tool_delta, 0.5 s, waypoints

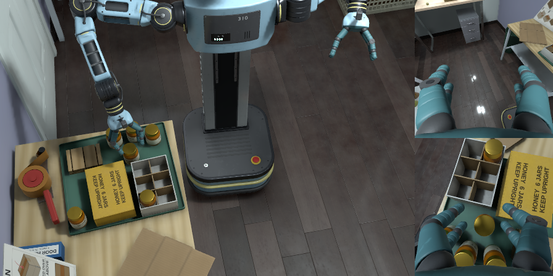R -322 1639 1051, 26 84 -47, -88 0 -48, 63, tips 19 -40 131, 19 39 131, -19 40 131, -19 -40 131. L 434 1362 1209, -10 57 -81, -99 4 16, 112, tips 19 66 131, 19 -66 131, -19 -66 131, -19 66 131. Base. Camera 2547, -2 84 55, 100 3 0

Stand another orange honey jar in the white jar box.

R476501529500499499501t500500500i500501500m500500500r500500500 L500500501 B500500500
